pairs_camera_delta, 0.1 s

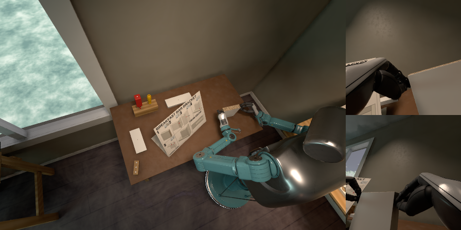R 527 -58 1233, -96 -5 26, -8 -88 -47, 0, tips 13 38 123, 21 46 123, 4 49 125. L 360 -22 1204, 2 -47 88, 42 80 42, 0, tips 14 -50 118, 24 -47 125, 3 -49 125. Base. Camera 1910, 7 -45 -89

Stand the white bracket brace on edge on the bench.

R: position x=-7 y=+5 z=-8 rotation rx=+0.1 ry=-0.3 rz=-0.3 thumb thumb_x=+1 thumb_y=+3 thumb_z=-1 index index_x=+1 index_y=+4 index_z=+2 middle middle_x=+0 middle_y=+0 middle_z=+0 | L: position x=+7 y=+2 z=-7 rotation rx=+0.1 ry=+0.7 rz=+0.2 thumb thumb_x=-2 thumb_y=+9 thumb_z=+2 index index_x=+0 index_y=-4 index_z=+2 middle middle_x=+0 middle_y=+0 middle_z=+1 | base forward=+0 left=+0 turn_left=+0.0
